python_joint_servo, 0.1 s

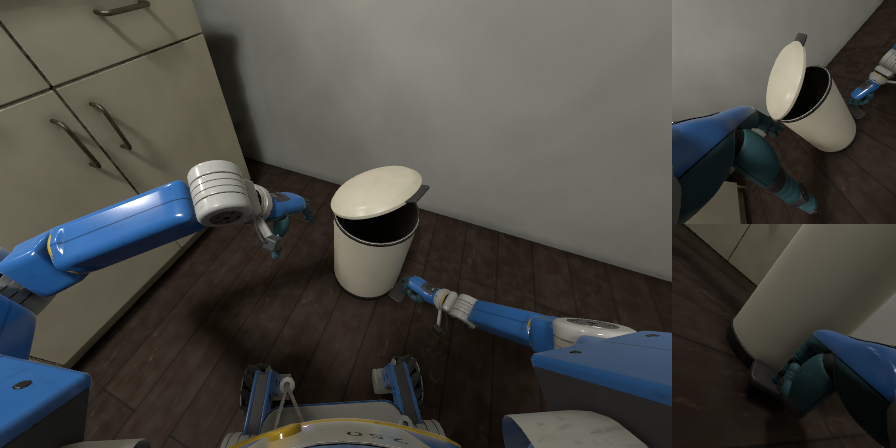R joints 24 42 -75 51 -146 -31 -153, 511 -259 48, 30 29 -91, 74 52 42, 0, tips 21 44 81, 17 47 124, 7 44 75. L joints 46 54 -47 131 50 -76 42, 470 70 446, 0 1 -100, -82 58 0, 96, tips 15 12 123, 21 -106 124, 4 -106 125. Torso joints 98. Base. Head -3 50. Camera 129 -4 884, 64 -3 -77, -5 -100 0
right.servo_j([0.419, 0.739, -1.314, 0.888, -2.553, -0.537, -2.678])
right.gripper.move(0.000)
right.move_thumb(0.021, 0.044, 0.081)
right.move_index(0.017, 0.047, 0.124)
right.move_middle(0.007, 0.044, 0.075)
left.servo_j([0.810, 0.941, -0.814, 2.286, 0.874, -1.331, 0.728])
left.gripper.move(0.096)
left.move_thumb(0.015, 0.012, 0.123)
left.move_index(0.021, -0.106, 0.124)
left.move_middle(0.004, -0.106, 0.125)
torso.move(0.098)
base.move(0.000, 0.000, 0.000)
head.move(-0.051, 0.871)

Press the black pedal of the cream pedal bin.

right.servo_j([0.416, 0.759, -1.306, 0.926, -2.549, -0.519, -2.686])
left.servo_j([0.811, 0.940, -0.815, 2.284, 0.873, -1.332, 0.729])
left.move_middle(0.004, -0.107, 0.125)
